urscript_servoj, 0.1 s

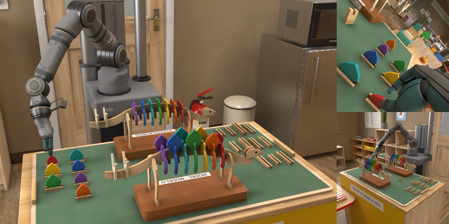R joints 41 36 -7 104 71 32 -106, 440 -288 66, 0 1 -100, 100 -1 0, 6, tips 13 26 104, 13 53 105, 5 36 62. Torso joints 498. Base. Camera 1560 -263 653, -87 30 -39, 32 95 0
servoj([0.7226, 0.6353, -0.1289, 1.8127, 1.2321, 0.5633, -1.8425])
rq_move(236)
set_thumb([0.013, 0.026, 0.104])
set_index([0.013, 0.053, 0.105])
set_middle([0.005, 0.036, 0.062])
set_torso([0.498])
set_base([0.000, 0.000, 0.0000])

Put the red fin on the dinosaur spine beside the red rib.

servoj([0.7296, 0.6497, -0.1186, 1.8132, 1.2508, 0.5537, -1.8663])
set_base([0.000, 0.000, 0.0001])
